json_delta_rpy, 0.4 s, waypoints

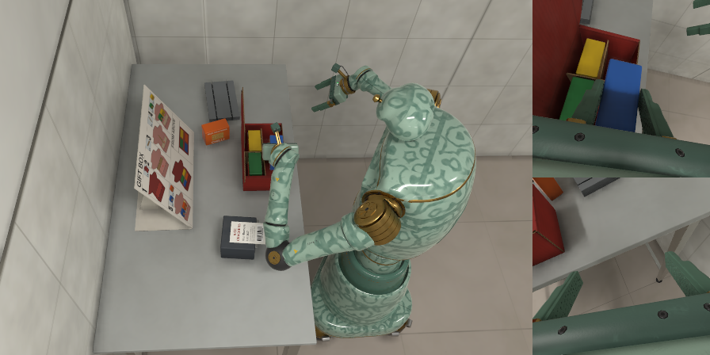R 440 -330 954, 73 20 -65, 27 -96 1, 108. L 460 15 1033, 35 -66 -67, -88 -47 0, 45. Base. Camera 126 994 2352, 20 -53 -83, -91 -42 5

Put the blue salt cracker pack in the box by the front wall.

{"right": {"position": {"x": 0.0, "y": 0.1, "z": -0.1}}, "left": {"position": {"x": 2.0, "y": -1.8, "z": -50.2}, "rotation": {"roll": -0.4, "pitch": 0.3, "yaw": 0.1}, "grip": 0.37}}
